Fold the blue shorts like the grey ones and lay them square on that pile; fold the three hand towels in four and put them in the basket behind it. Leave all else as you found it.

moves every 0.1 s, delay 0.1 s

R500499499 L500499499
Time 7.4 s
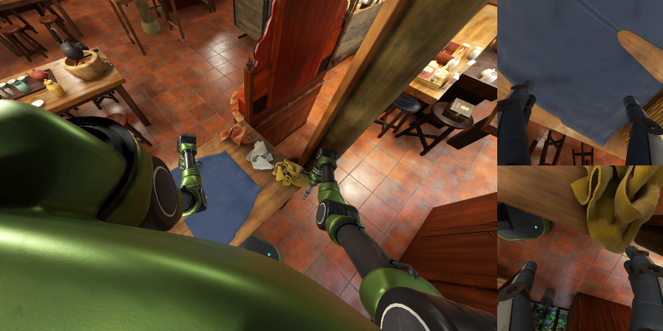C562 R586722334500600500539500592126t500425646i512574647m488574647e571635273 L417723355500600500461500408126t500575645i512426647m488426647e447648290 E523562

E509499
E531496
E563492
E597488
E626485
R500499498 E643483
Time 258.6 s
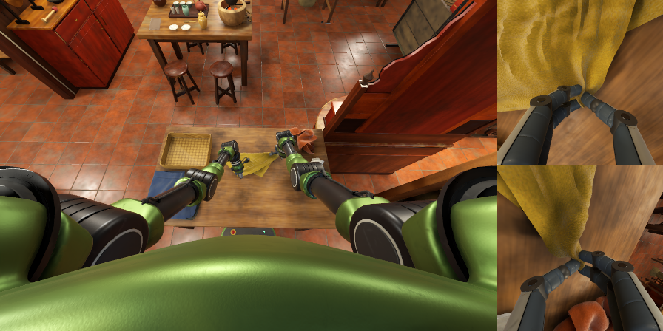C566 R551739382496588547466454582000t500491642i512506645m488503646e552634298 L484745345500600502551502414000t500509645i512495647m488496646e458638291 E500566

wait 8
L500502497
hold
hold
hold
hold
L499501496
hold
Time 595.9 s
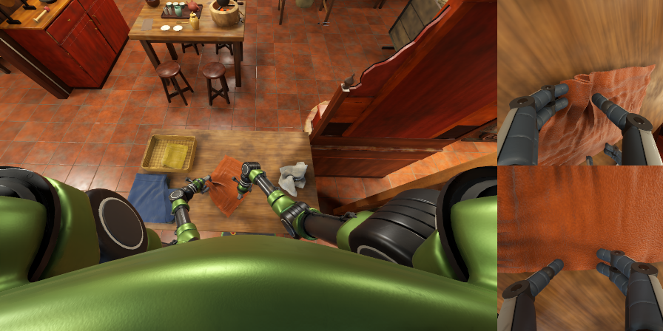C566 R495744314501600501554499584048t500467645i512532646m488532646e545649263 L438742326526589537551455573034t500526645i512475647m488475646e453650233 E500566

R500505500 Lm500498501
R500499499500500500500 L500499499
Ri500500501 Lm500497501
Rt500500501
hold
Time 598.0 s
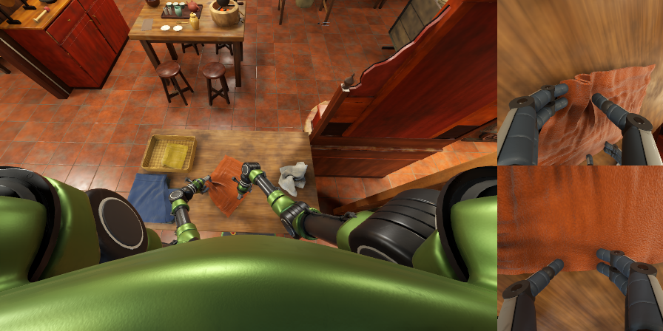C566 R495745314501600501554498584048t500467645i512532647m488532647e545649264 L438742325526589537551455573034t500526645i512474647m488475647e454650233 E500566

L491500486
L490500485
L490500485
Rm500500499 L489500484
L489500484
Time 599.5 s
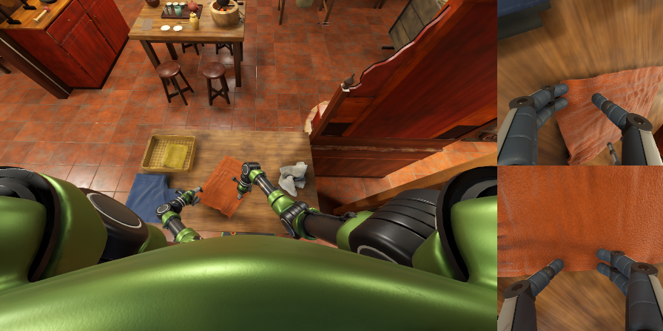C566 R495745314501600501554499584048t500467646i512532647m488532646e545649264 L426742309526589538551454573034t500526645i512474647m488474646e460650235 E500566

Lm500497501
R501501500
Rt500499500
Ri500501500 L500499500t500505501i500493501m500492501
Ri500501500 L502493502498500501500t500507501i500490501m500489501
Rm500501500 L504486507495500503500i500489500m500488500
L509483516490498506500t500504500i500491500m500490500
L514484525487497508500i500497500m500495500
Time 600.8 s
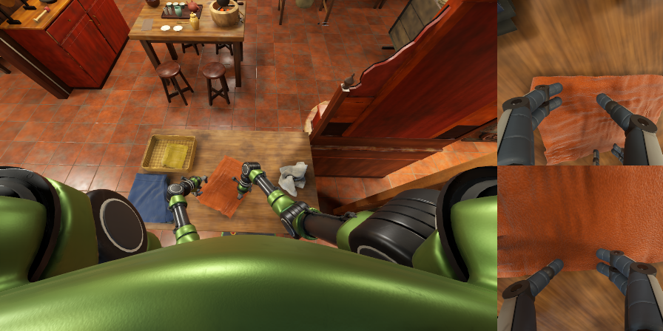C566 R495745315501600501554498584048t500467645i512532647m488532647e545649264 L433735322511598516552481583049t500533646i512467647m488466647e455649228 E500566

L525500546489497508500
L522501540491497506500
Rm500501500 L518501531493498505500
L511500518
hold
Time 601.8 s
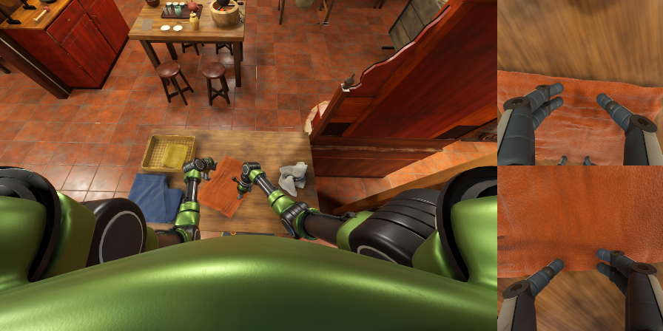C566 R495745314501600501554498584048t500467645i512532647m488532647e545649264 L443735341499600499549502587049t500533646i512467647m488467647e446651245 E500566

L502513498
Ri500501499 L502514498
L503514498
L502513498500499500500
Ri500501500 L502510498
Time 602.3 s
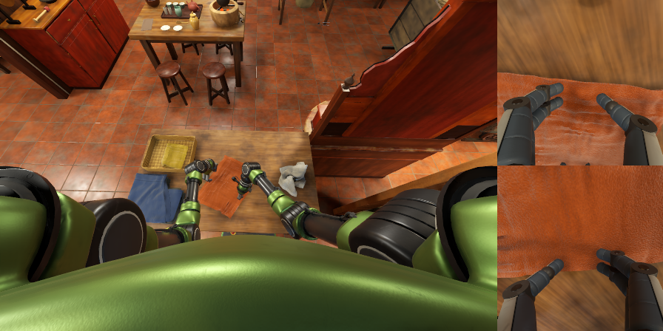C566 R495745314501600501554498584048t500467645i512532646m488532647e545649263 L444740341499600499549502587049t500533646i512467647m488467647e446651247 E500566

Ri500500501
hold
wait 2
Ri500499500 L500500500
L500502500
L500503500
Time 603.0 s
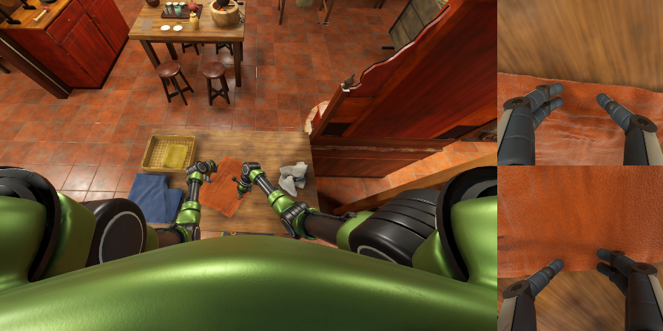C566 R495745314501600501554498584048t500467645i512532647m488532647e545649263 L444743341499600498548502588049t500533646i512467647m488467647e446651248 E500566

L501504500
L501505499
L501505499500501500500
L500505499
Rt500501500 L500505499
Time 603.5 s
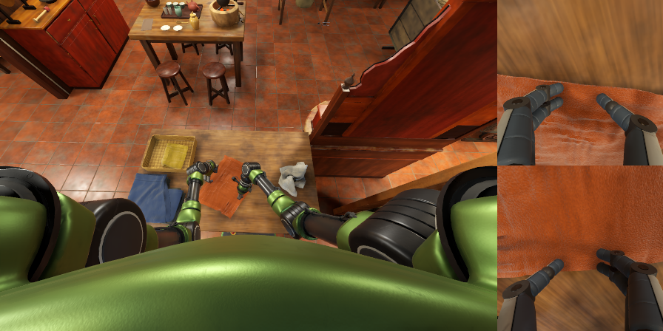C566 R495745314501600501554498584048t500467645i512532647m488532647e545649263 L444744341499600498548502588048t500533646i512467647m488467647e445651249 E500566

R500500499 L500499499500500500500
Rm500500499
Li500501499m500501500
hold
hold
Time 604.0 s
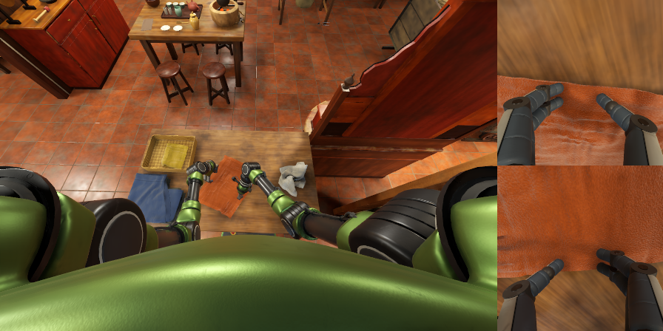C566 R495745314501600501554498584048t500467645i512532647m488532646e545649263 L444744341499600499548502587048t500533646i512468647m488468647e445651249 E500566

hold
Rm500500501
R501500500 L501501499i500500501
hold
L501502499
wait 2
Lt500501500i500499500
Rt500500501
R500500499
Rm500501500
hold
Rt500499500
hold
Rt500499499
R501501499 L500502499
R501502499
hold
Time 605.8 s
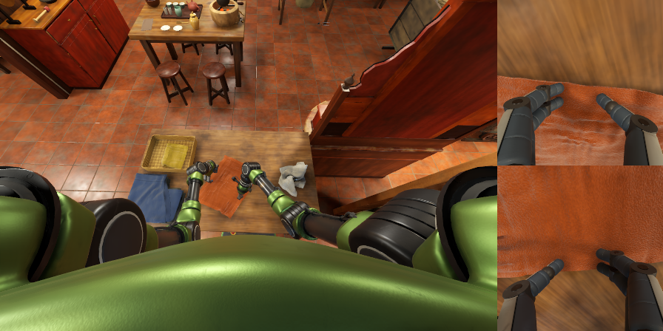C566 R495745314501600502554498584047t500467645i512532647m488532647e545649264 L444745341499600499548501587048t500533645i512468647m488468647e445651249 E500566

Ri500501500 Li500499500
Lt500502501
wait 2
Rt500504500i500495500m500495500 Lt500495500i500505500m500505500
R500502499
Lt500495500m500505500
Rt500504500i500495500m500495500 Lt500495500i500505500m500505500
Rt500504500i500495500m500495500 Lt500495500i500505500m500505500
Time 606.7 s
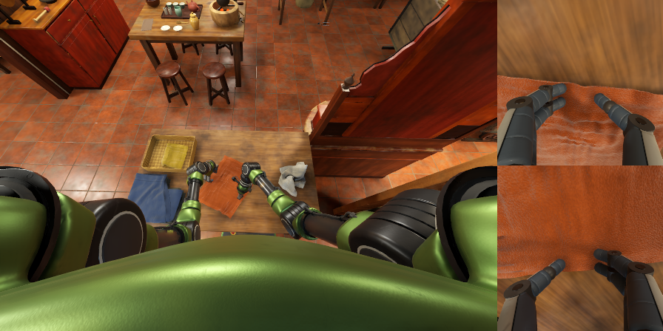C566 R495745314501600501554498584040t500470645i512528646m488528647e545649264 L444745341499600499548501587039t500529646i512472647m488472647e445651249 E500566

Rm500495500 Lt500495500i500505500m500505500
Rt500504500i500495500m500495500 Lt500495500i500505500m500505500
Rt500504500i500495500m500495500 Lt500495500i500505500m500505500
Rm500495500 Lt500495500i500505500m500505500
Rt500504501i500495500m500495500 Lt500495500i500505500m500505500
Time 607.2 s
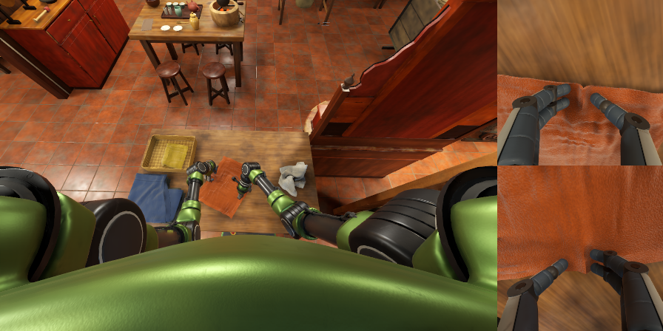C566 R495745315501600501554498584030t500474645i512522646m488521647e545649264 L444745341499600499548501587027t500523645i512479647m488478647e445651249 E500566

R501502499i500495500m500495500 L501503498t500495500i500505500m500505500
Rt500504500m500495500 Lt500495500i500505500m500505500
Rt500505500i500495500m500495500 L500502498t500495500i500505500m500505500
Rt500505500i500495500m500495500 L500502498t500495500i500505500m500505500
Rt500505500i500495500m500495500 Lt500495500i500505500m500505500
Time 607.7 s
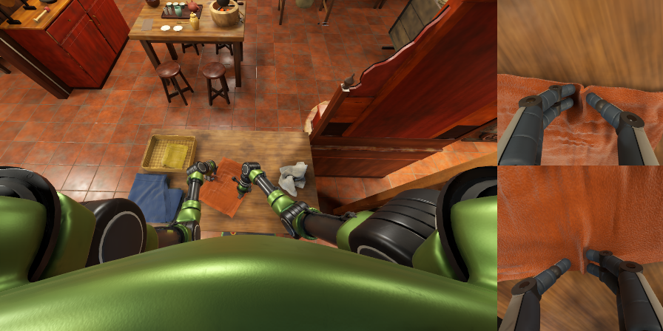C566 R495745315501600501554498584019t500479645i512516647m488515647e545649264 L444745341499600499548501587014t500516645i512485647m488484647e445651249 E500566

Rt500505500i500495500m500495500 Lt500495500i500505500m500505500
R501501499t500505500i500495500m500495500 Lt500495500i500505500m500505500
R501502499t500505500i500495500m500495500 Lt500495500i500505500m500506500
Rt500505500i500494500m500495500 Lt500499500i500506500m500506500
Rt500505500i500494500m500494500 Lt500501500i500507499m500506499
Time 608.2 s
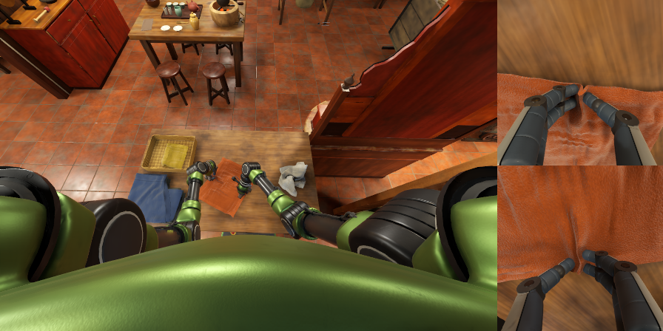C566 R495745315501600501554498584010t500484646i512512647m488510647e545649264 L444745341499600499548501588006t500512646i512489647m488489647e445651249 E500566

Rt500499500i500493499m500494499 Li500508499m500507499
R501502499t500499500i500492499m500493499 Li500502499m500507499
Ri500492499m500492499
Ri500492499 L501502499m500507499
Rt500505498i500494497m500494497 Lt500489495i500511495m500510495
R500502498t500519492i500484492m500485492 Lt500477488i500521490m500519489
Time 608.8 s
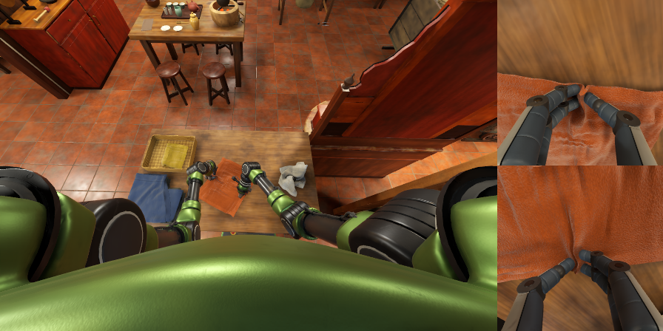C566 R495744315501600502554498584005t500483646i512506648m488505648e545649264 L444744341499600499548502587004t500513646i512491647m488494648e445651249 E500566

Rt500530483i500475485m500476485 Lt500468479i500529484m500527483
Rt500532481i500473484m500474484 Lm500526484
Ri500474484 Lt500471482
L500501499i500523486
R501502498 L500502499
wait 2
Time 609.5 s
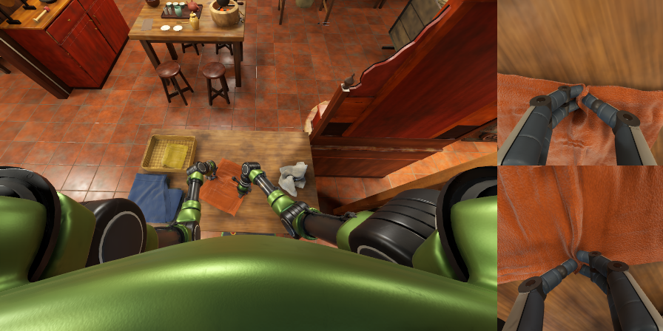C566 R495745315501600502554498584000t500488643i512503646m488504646e545649264 L444745341499600499548502587000t500510644i512496645m488495646e445651249 E500566

hold
hold
L500502499
hold
hold
hold
R500503498
hold
R500502498 L500503499
hold
L500502499
hold
Lm500525485
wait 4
R501495498500499500500 L500495499501500500500
R501487498501498499500 L500487499502500499500
R500475498502497499500 L500475499503499499500
R499466498504496498500 L501465499504499498500
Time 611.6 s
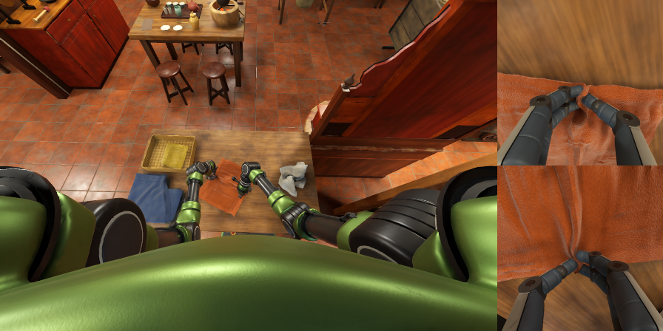C566 R495741314502600503553497585000t500488643i512503646m488504646e546649261 L444742340500600500548500588000t500510644i512496645m488495646e446651246 E500566

R500460498504495498500 L502459499504499498500
R501458498505495497500 L502457499504499498500
R502457501505496497500 L503457502505499497500
R503458502507497496500 L504458504505500497500
R505459505509499495500 L506459507506500497500
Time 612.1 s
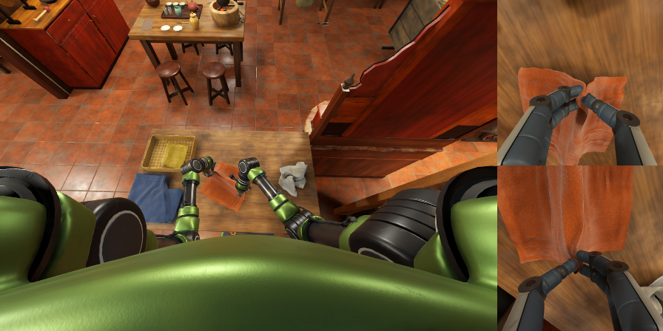C566 R495725315505599510547489587000t500488643i512503646m488504646e549650255 L445725342503600507547493588000t500510644i512497645m488495646e447651239 E500566

R507460506511500493500 L508460508506501497500
R509461508512501493500 L510460510506501497500
R511462509512501493500t500529483 L512461511506501496500
R514465512512501493500 L515464514506501496500
R517469516512501493500 L518469518506501496500
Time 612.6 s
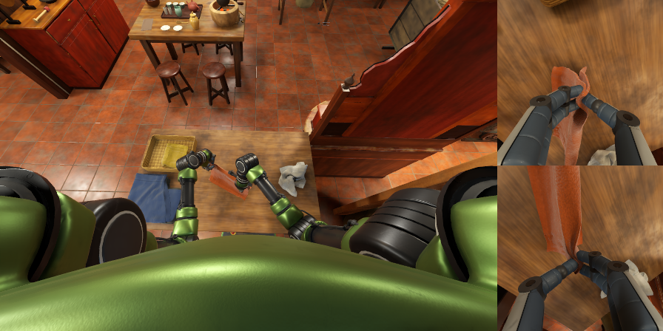C566 R498710318513596524546472584000t500488643i512503646m488504646e552651251 L448710346508599514547484587000t500510644i512497645m488496646e447651237 E500566

R521476520511501493500 L522475523506501497500
R525482523510501494500 L525482526506501497500
R527488526509501495500 L528487528505501497500
R528491527508501495500 L529492528505501497500
R529494527508500496500 L529493529505500497500
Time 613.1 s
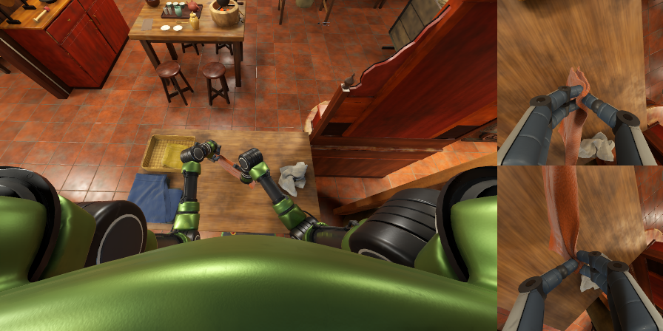C566 R509701329522590538544456578000t500488643i512503646m488504647e553651250 L459701357512597522548475584000t500510644i512497645m488496646e446651244 E500566

R529495527508500496500 L529494528505500497500
R529496527508500496500 L529495528505501497500
R528496527507501495500 L529495528505501497500
R524496523506501496500 L525496524
R519497518505501497500 L520496519503500498500
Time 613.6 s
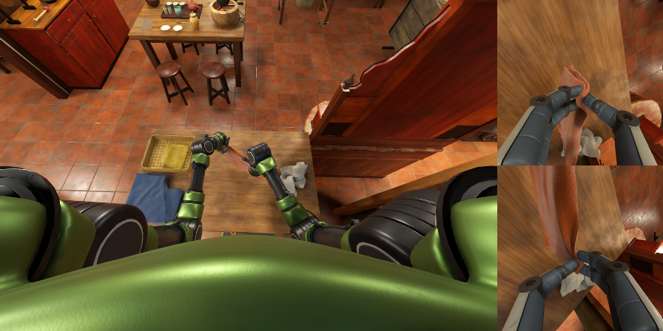C566 R520699341527584547542446573000t500489643i512503646m488504647e553651251 L470699369516595528547468582000t500510644i512497645m488496646e447651253 E500566

R511498510 L512498511502500499500
R505498504502500499500
hold
hold
hold
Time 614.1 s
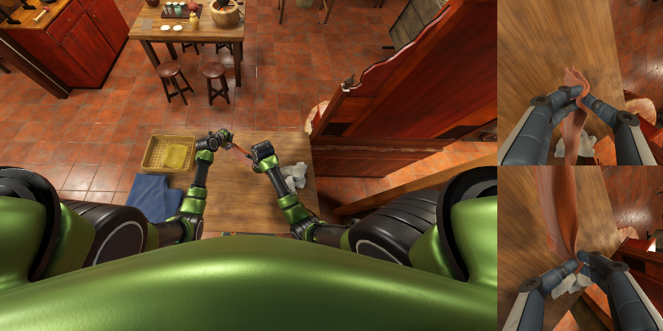C566 R523699343528582549541443571000t500489643i512503646m488504647e553651251 L473699372517594529547466581000t500510644i512497645m488496646e447651255 E500566

L500499499
hold
hold
hold
hold
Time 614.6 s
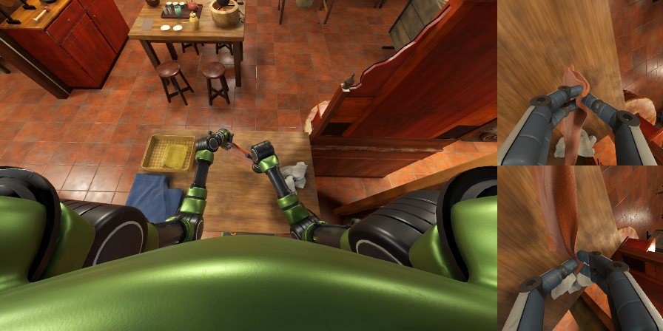C566 R523699343528582549541443571000t500489643i512503646m488504647e553651251 L473699372517594529547466581000t500510644i512497645m488496646e447651255 E500566

hold
hold
hold
hold
hold
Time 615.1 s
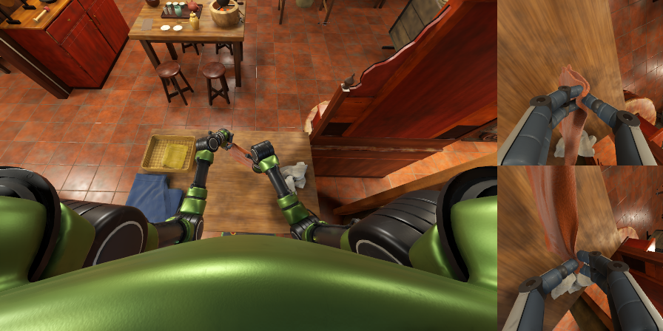C566 R523699343528582549541443571000t500489643i512503646m488504647e553651251 L473699372517594529547466581000t500510644i512497645m488496646e447651255 E500566

hold
hold
hold
hold
hold
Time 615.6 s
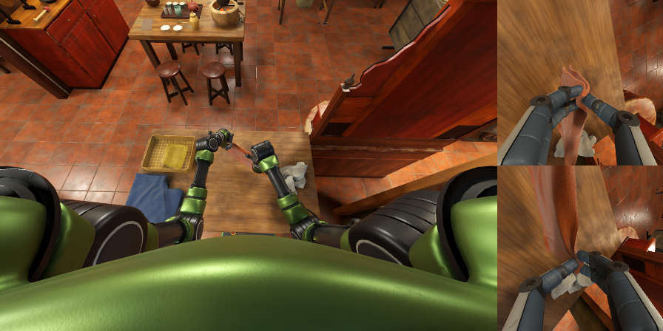C566 R523699343528582549541443571000t500489643i512503646m488504647e553651251 L473699372517594529547466581000t500510644i512497645m488496646e447651255 E500566

hold
hold
hold
hold
hold
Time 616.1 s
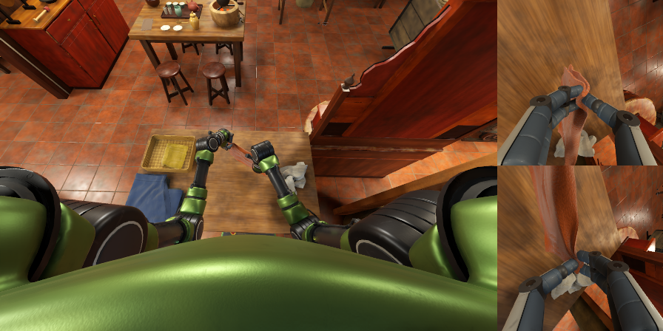C566 R523699343528582549541443571000t500489643i512503646m488504647e553651251 L473699372517594529547466581000t500510644i512497645m488496646e447651255 E500566

hold
hold
hold
hold
hold
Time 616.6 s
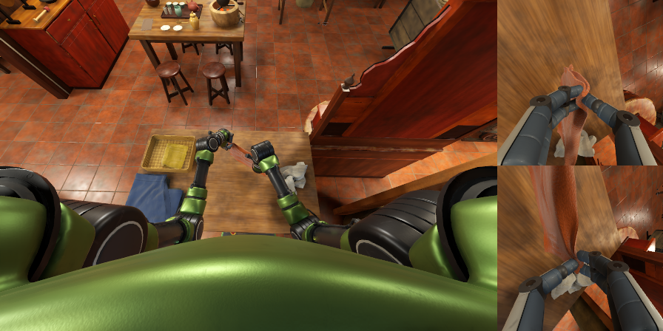C566 R523699343528582549541443571000t500489643i512503646m488504647e553651251 L473699372517594529547466581000t500510644i512497645m488496646e447651255 E500566

hold
hold
hold
hold
hold
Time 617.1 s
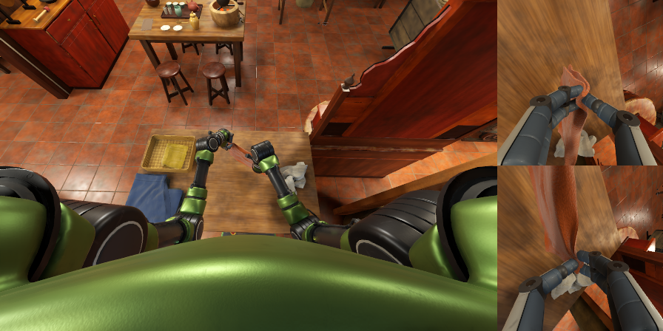C566 R523699343528582549541443571000t500489643i512503646m488504647e553651251 L473699372517594529547466581000t500510644i512497645m488496646e447651255 E500566

hold
hold
hold
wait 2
R498503496 L498503495501500500500
R496508492 L495507491502500499500
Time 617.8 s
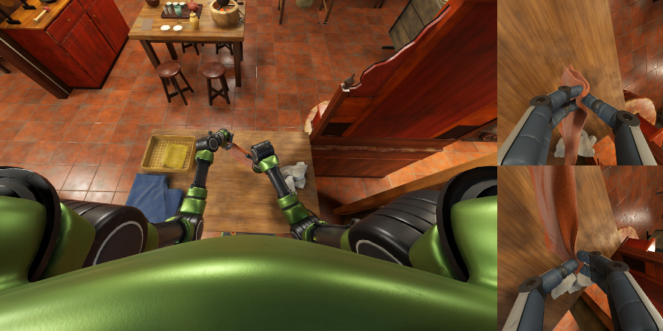C566 R523699343528582549541443571000t500489643i512503646m488504647e553651251 L473699372517594529547466581000t500510644i512497645m488496646e447651255 E500566

R492514485 L492513485503500498500
R490518480 L489517480504500498500
R488521477 L488520477504500498500
R487521477 L487521475504500498500
R487522476 L486521476504500498500
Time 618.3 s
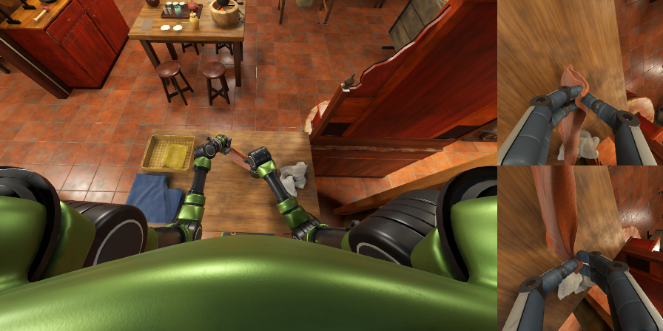C566 R520704338529582549541443571000t500489643i512503646m488504647e554651248 L470704367519593533546462580000t500510644i512497645m488496646e446651248 E500566

R487521476 L486521476504500497500
R486521476 L486521476504500497500
R487521476 L486521475504500498500
R486520475 L486521475504500498500
R487520475 L487521474504500498500
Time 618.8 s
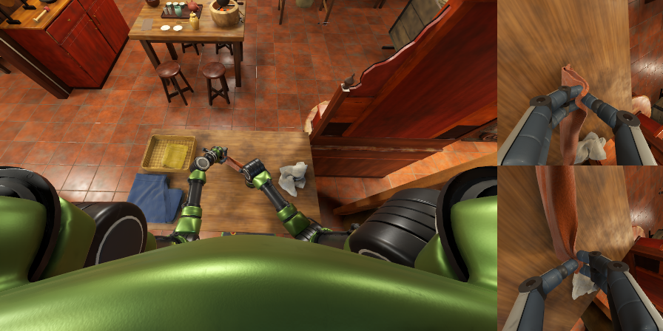C566 R514714328529582549541443571000t500489643i512503646m488504647e557651244 L464714356522590538545456578000t500510644i512497645m488496646e446651236 E500566

R486520475 L486520475504500498500
R487520475 L486520475504500498500
R487520475 L486520475504500498500
R487520475 L487520475504500498500
R486520475 L487520475503500498500
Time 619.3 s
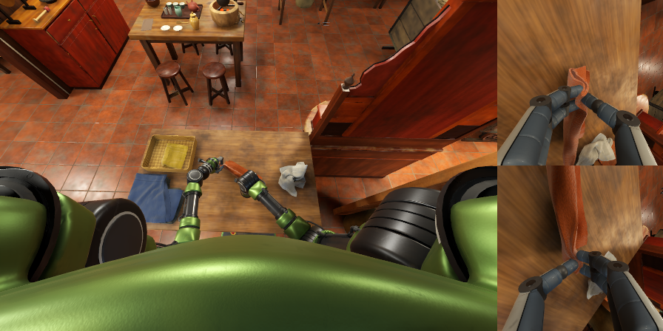C566 R509722319529582549541443571000t500489643i512503646m488504647e559651243 L459722348525587543544451575000t500510644i512497645m488496646e448650231 E500566

R486520475 L486519475503500499500
R486520475 L486519475503500499500
R486519475 L486520474
R486519475 L486520475502500499500
R486519475 L486520475502500499500
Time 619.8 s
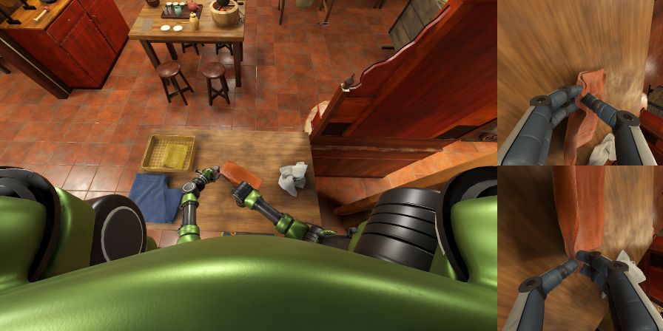C566 R502731308529582550541443571000t500489643i512503646m488504647e559651243 L453731337527584547543446573000t500510644i512497645m488496646e452649226 E500566

R486519475 L486520474502500498500
R486519475 L487519475502500498500
R489516478 L488516478502500499500
R492513483 L491512483
R495508490 L495507489501500500500
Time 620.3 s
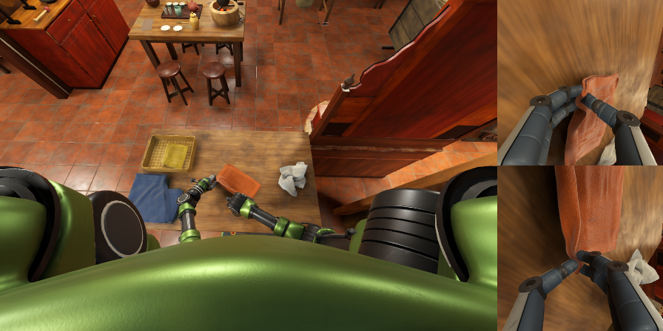C566 R497738299529582550541443571000t500489643i512503646m488504647e558651244 L448738328528582549541443571000t500510644i512497645m488496646e455649227 E500566

hold
R499501498 L500501498
hold
hold
R500499498 L500499498
R499499496t500522488i500482489m500481489 L499499497t500478487i500516491m500517490
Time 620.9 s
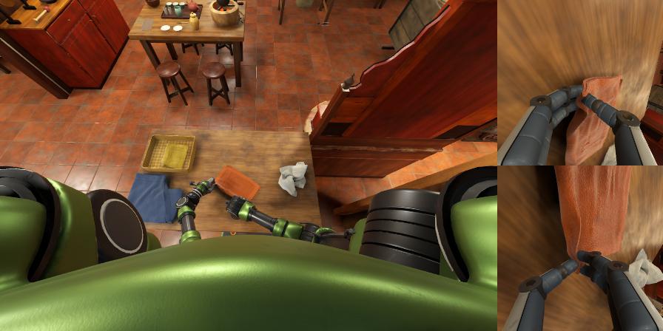C566 R496740297529582549541443571000t500489643i512503646m488504647e558651245 L446740325528582550541443571000t500510644i512497645m488496646e456649227 E500566

R498499495t500501498i500505497m500504497 L498499495t500499497i500494499m500495498
R497499494501500500500t500480502i500524500m500524500 L498500495t500521502i500474502m500474501
R497499495t500473503i500532500m500531500 L497500495500500499500t500527502i500469501m500469501
R497498495t500470503i500532500m500531500 L497500495t500529503i500468501m500469501
R498498495t500486501i500517500m500517500 L498499495t500514501i500484500m500484500
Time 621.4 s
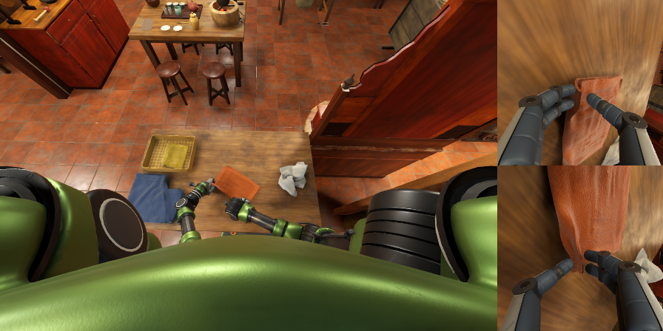C566 R495740295529582550541442571038t500470645i512526647m488526647e558651245 L445740324529582550541443571038t500529645i512474647m488473647e457649227 E500566

R498498495t500496500i500506500m500506500 L498498495t500504500i500494500m500495500
R498499495t500502500 L498498495
R498499495m500499500 L498498495
R498498495i500499500 L498498495
R498498495 L497498495
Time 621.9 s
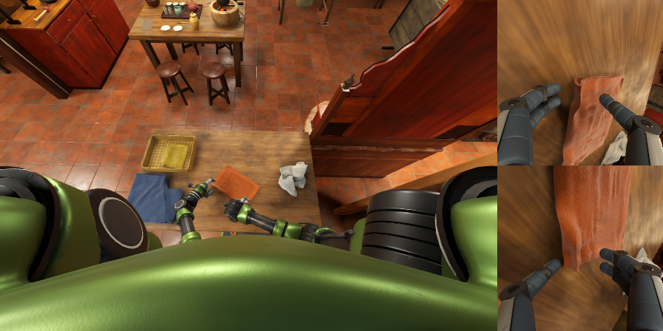C566 R494739293529582550541442571057t500462646i512537646m488537647e558651245 L444740322529582550541443571057t500537645i512464647m488464647e458649227 E500566

R498498495 L497498495
R497498495 L498499495
R497498494 L498498495
R497498494 L498498495
R498499495 L498498495
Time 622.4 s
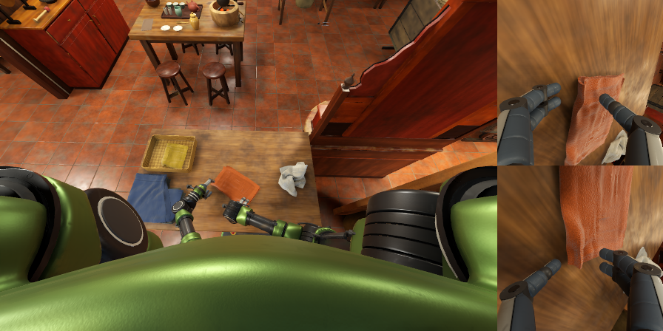C566 R493739291529582550541442571056t500463646i512536646m488536646e558651245 L443739320529582550541443571056t500537645i512464647m488464647e460648227 E500566

R498499495 L498499494
R498499495 L498499495
R498498495 L498498495
hold
R499499498 L499499498
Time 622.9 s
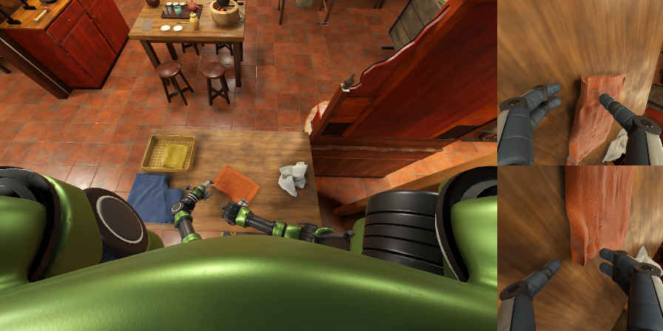C566 R492738290529582550541442571056t500463646i512536646m488536646e558651245 L442739318529582550541443571056t500537645i512464647m488464647e461648227 E500566

hold
hold
hold
R501494500498501501500 L501494500497500502500
R501487500495501503500 L502487502494501504500
R501478501492502505500 L504478505490502507500
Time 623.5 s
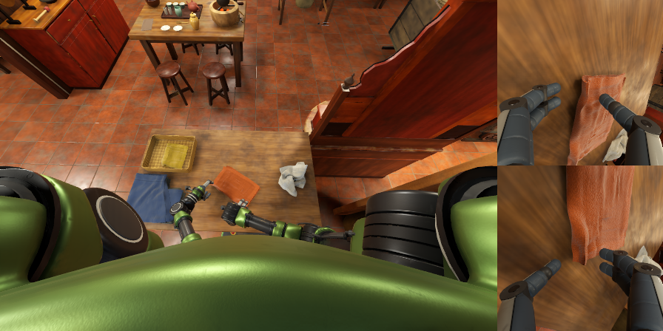C566 R491737289528582549541443571056t500463646i512536646m488536646e558651245 L442738318528583548541444572056t500537645i512464647m488464647e461648226 E500566

R501472501489503507500 L506472508487503509500
R499473503489506507500 L510471512487505509500
R496477504490509507500 L514474517489508509500
R494483505492513507500 L517481518492512508500
R493488505494516506500 L517487518494516507500
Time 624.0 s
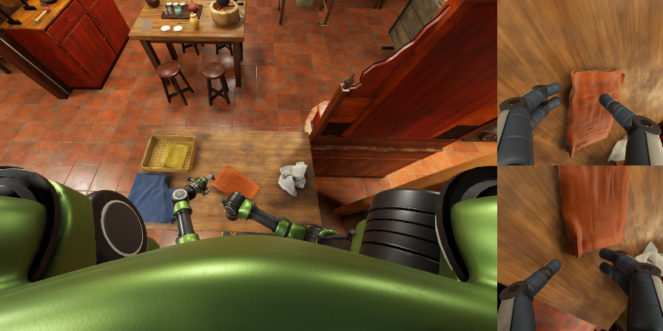C566 R490727290523591533554459574056t500463646i512536646m488536646e560651243 L446727323520593530554464576056t500537645i512464647m488464647e456647220 E500566

R492491505495518506500 L517491517495518506500
R492493505496518506500 L518493517496519506500
R491493505496519506500 L520493518496519506500
R491493505496519506500 L521493519496519505500
R491494505496519506500 L522493519496519505500
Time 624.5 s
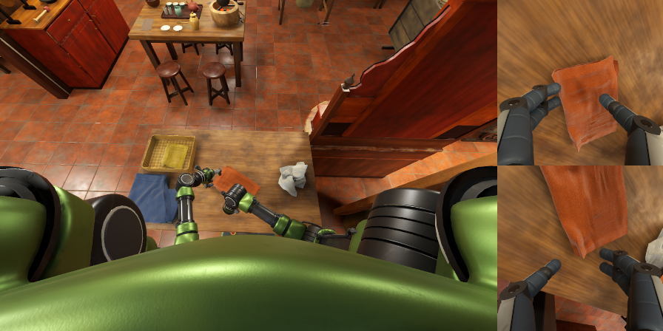C566 R487724292522595522572468562056t500463646i512536646m488536646e559651244 L453724329518596520573473563056t500537645i512464647m488464647e451649226 E500566

R491494506496519506500 L522494520496519505500
R491495506496519507500 L522495519496519506500
R491495506496519507500 L522495518496519506500
R491497506496519507500 L522496516496519505500
R492498507496519506500 L522497514496519505500
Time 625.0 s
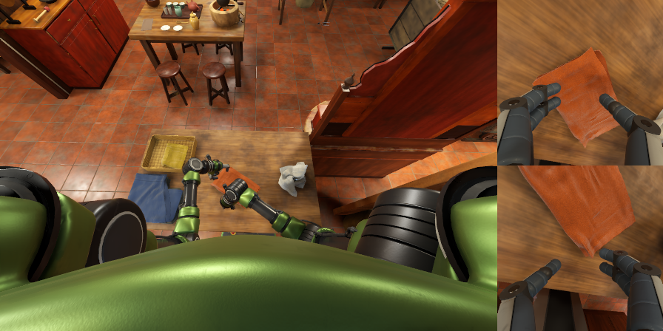C566 R483722294518598511589479541056t500463646i512536646m488536646e557651244 L461723337514598510589483542056t500537645i512464647m488464647e447651239 E500566

R492500508497519506500 L521499512496519505500
R492501508498519505500 L521500510497519505500
R492503509499519505500 L520502507499520504500
R492505509500520504500 L520504504500520503500
R492506510500520504500 L519506501500520502500
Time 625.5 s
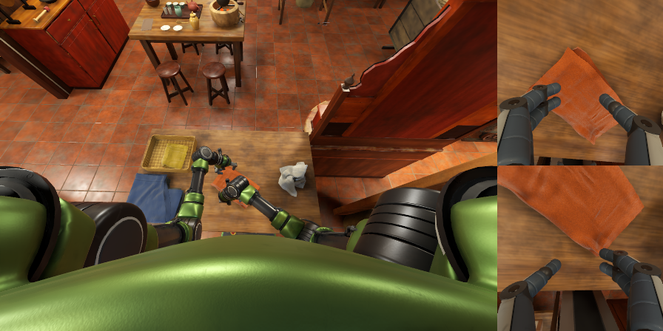C566 R479723298512599502598488513056t500463646i512536646m488536646e556651245 L470723342509600502599491513056t500537645i512464647m488464647e446651254 E500566

R492507510501520504500 L519507500500520502500
R492508511501520504500 L519509498500520502500
R493510512501520504500 L519509497501520502500
R492510512501520504500 L518510496501520502500
R493511512501520504500 L518510496501520503500
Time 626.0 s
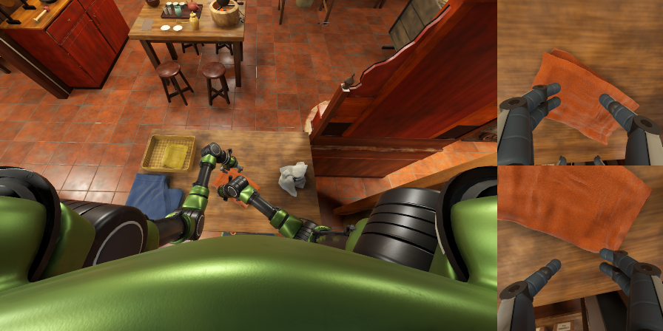C566 R476726302508600500599493487056t500463646i512536646m488536646e555651246 L477726342506600501599494487056t500537645i512464647m488464647e447650260 E500566

R492510512501520503500 L518510496500520503500
R493511512501520503500 L518510496500520503500
R493511512501520504500 L518511495500520502500
R493510512501519504500 L518510496500520502500
R494509510501516503500 L515509496500517502500
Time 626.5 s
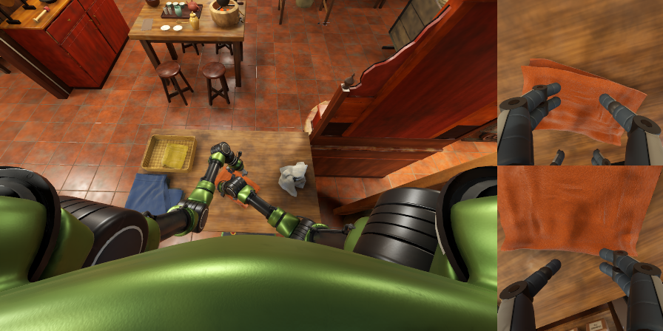C566 R472732308502600499590498457056t500463646i512536646m488536646e552651249 L485732340502600500590498457056t500537645i512464647m488464647e451648268 E500566

R495506507501513502500 L512506497501513502500
R497504504 L507504497500508501500
R498502501501504501500
hold
hold
